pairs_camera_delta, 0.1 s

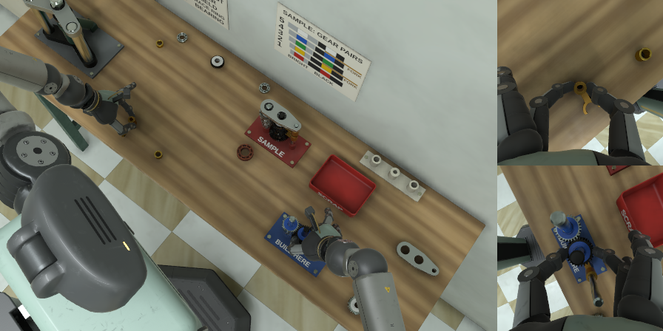R 141 171 1362, -24 -8 97, 86 -48 17, 36, tips 0 -28 145, 23 78 145, 0 25 146, -23 77 145. L -332 -129 1557, 47 24 85, 13 93 -33, 14, tips 0 17 144, 23 -99 132, 0 -15 146, -23 -97 134. Base. Camera 1448, 0 -34 -94

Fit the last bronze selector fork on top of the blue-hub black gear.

R: position x=+0 y=+0 z=-1 rotation rx=+0.1 ry=-0.1 rz=+0.0 grip=-14 thumb thumb_x=+0 thumb_y=+17 thumb_z=-5 index index_x=+0 index_y=+0 index_z=+0 middle middle_x=+0 middle_y=-25 middle_z=-9 ring ring_x=+0 ring_y=+0 ring_z=+0 | L: position x=+0 y=-5 z=-14 grip=-14 thumb thumb_x=+0 thumb_y=-15 thumb_z=-6 index index_x=+0 index_y=+6 index_z=+5 middle middle_x=+0 middle_y=+21 middle_z=-10 ring ring_x=+0 ring_y=+6 ring_z=+4 | base forward=+0 left=+0 turn_left=+0.0
